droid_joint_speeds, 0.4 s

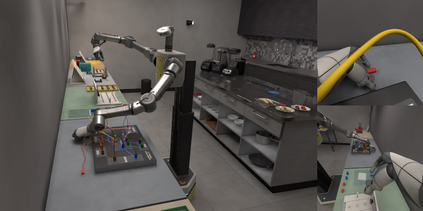R joints 85 86 -73 79 147 -92 -40, 553 -430 422, -41 19 -89, 42 91 1, 14, tips 16 29 122, 18 73 123, 7 47 80, -11 44 71. L joints 41 41 -40 58 91 -35 8, 774 313 5, 1 -61 -79, -100 -2 0, 19, tips 16 -26 121, 17 -75 123, 7 -47 80, -11 -44 71. Torso joints 846. Base. Camera 747 1883 759, -30 -90 -32, -95 30 4

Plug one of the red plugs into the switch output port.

[0.00, 0.00, 0.00, 0.00, 0.00, 0.00, 0.00, 0.86, 0.000, 0.000, 0.000, 0.000, 0.000, 0.000, 0.000, 0.000, 0.000, 0.000, 0.000, 0.000, 0.00, -0.01, 0.01, -0.03, 0.01, 0.00, -0.03, 1.00, 0.003, -0.048, -0.010, 0.009, 0.049, -0.017, 0.000, 0.000, -0.010, 0.000, 0.000, -0.009, 0.000, 0.000, 0.000, 0.000]
